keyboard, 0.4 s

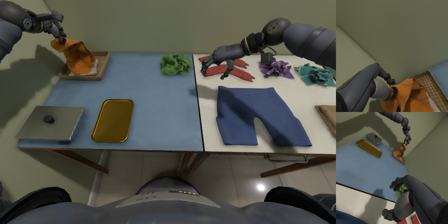R 191 393 439, -13 99 4, -96 -14 26, 60, tips 15 9 124, 24 84 125, 7 84 126, -10 40 66, -21 39 59. L -456 330 595, -7 95 32, 21 33 -92, 0, tips 13 -35 125, 21 -48 125, 8 -50 126, -10 -43 56, -22 -42 51. Base. Head 0 57. Camera 516, 0 84 54, 100 0 0

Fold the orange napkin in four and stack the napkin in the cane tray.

L> a2 f27 w32 i6 e1 j1
